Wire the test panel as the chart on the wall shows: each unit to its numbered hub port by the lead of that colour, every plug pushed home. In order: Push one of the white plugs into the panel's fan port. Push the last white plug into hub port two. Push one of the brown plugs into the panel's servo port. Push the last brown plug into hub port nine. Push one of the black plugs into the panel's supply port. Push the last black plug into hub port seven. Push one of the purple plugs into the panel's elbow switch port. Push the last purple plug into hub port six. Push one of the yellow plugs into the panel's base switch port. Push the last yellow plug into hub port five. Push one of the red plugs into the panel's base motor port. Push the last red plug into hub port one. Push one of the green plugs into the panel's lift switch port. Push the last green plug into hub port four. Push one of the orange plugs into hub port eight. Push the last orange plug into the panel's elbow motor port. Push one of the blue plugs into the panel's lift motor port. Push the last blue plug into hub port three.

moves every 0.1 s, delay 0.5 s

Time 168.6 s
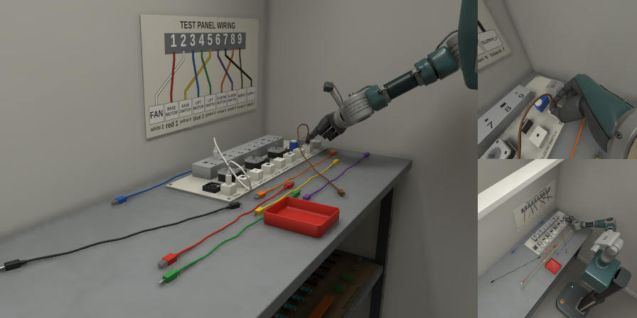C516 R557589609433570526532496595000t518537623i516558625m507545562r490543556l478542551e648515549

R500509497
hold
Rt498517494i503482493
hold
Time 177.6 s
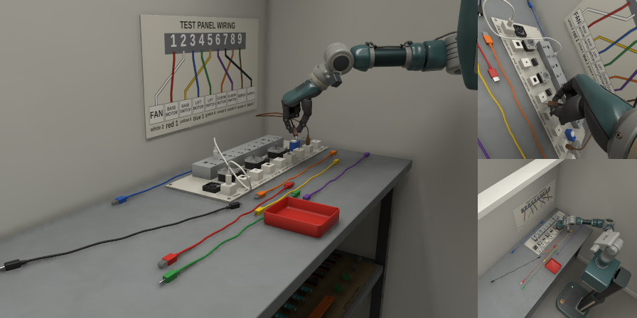C516 R536569570503595531400500508000t514537623i519558625m506545563r490543556l478542551e640520549

R497525551512501498500
R505533545
R507534535
R506530526501499500500t507525489i503475488
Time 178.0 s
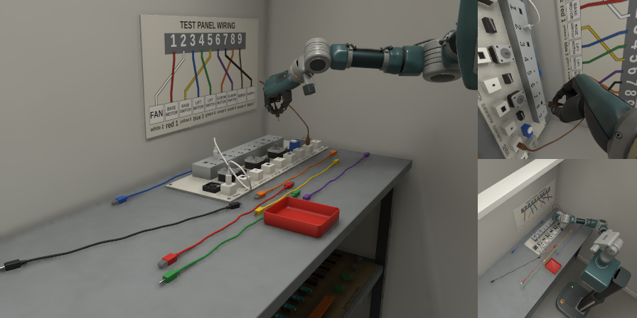C516 R526561592509575566401500514000t514537624i518557625m506545563r490543556l478542551e626525549

R504524516
R503517508
R502509502t505522491i503478490
R502503499t503514495i502486495
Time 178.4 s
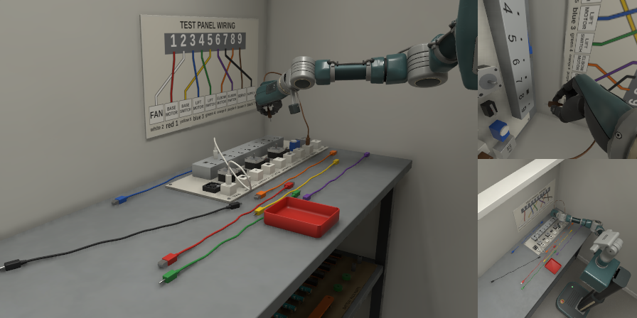C516 R525572615513565575401500516000t514537624i518557625m506545563r490543556l478542551e619528547

Rt502511496i501490496
Rt500511496
Ri501489496
Rt500510497
